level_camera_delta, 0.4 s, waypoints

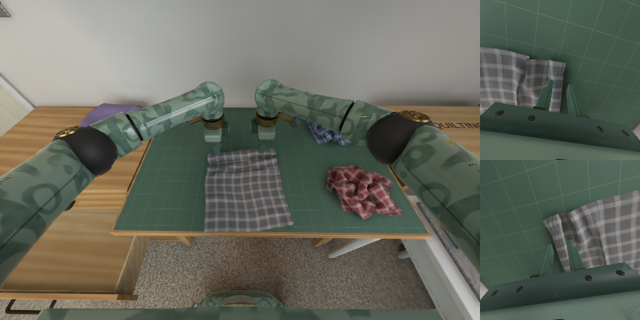R 79 473 439, 0 100 5, -1 5 -100, 27. L -79 475 431, 1 100 5, 1 -5 100, 27. Base. Head 0 52. Camera 1323, 0 78 62, 100 0 0

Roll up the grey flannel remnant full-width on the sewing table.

R500528507495500500500 L499528503495500500500 B500500500 E500500
